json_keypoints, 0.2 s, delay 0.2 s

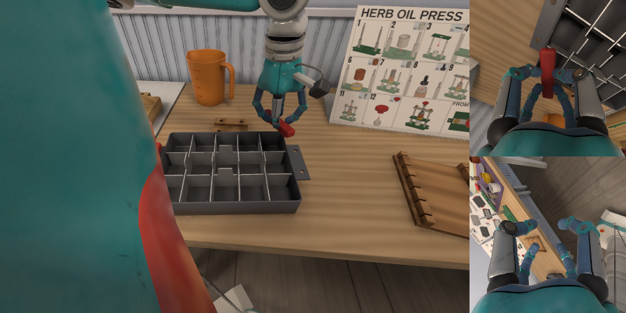R 368 -400 267, 56 10 -82, -70 60 -40, 47, tips 0 -30 124, 30 0 124, 0 30 123, -30 0 123. L 376 308 117, 11 -1 -99, -75 -65 -8, 26, tips 0 19 122, 21 0 122, 0 -20 123, -21 0 123. Base. Head 58 46. Camera 119 68 353, 37 59 -72, 85 -53 0
{"right": {"points": [300.5, -412.3, 365.3, 391.2, -420.1, 280.1, 344.4, -380.0, 253.2], "thumb": [0.0, -30.2, 123.5], "index": [30.2, 0.0, 123.6], "middle": [0.0, 30.4, 122.8], "ring": [-29.9, 0.0, 123.0]}, "left": {"points": [362.4, 308.9, 236.6, 358.7, 293.1, 115.5, 393.1, 322.9, 119.2], "thumb": [0.0, 18.5, 121.8], "index": [20.9, 0.0, 122.3], "middle": [0.0, -20.4, 122.8], "ring": [-21.1, 0.0, 122.6]}, "base": [0.0, 0.0, 0.000], "head": [1.011, 0.805]}

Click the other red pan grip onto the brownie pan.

{"right": {"points": [300.6, -412.4, 365.3, 391.4, -420.3, 280.2, 344.1, -379.8, 253.0], "index": [30.1, 0.0, 123.7], "middle": [0.0, 30.1, 122.1], "ring": [-30.7, 0.0, 123.0]}, "left": {"points": [367.7, 263.8, 235.2, 365.8, 252.1, 114.8, 393.9, 264.7, 117.1], "thumb": [0.0, -9.2, 102.2], "index": [-18.8, 0.0, 89.8], "middle": [0.0, 19.5, 89.6], "ring": [19.6, 0.0, 89.0]}, "head": [1.009, 0.805]}
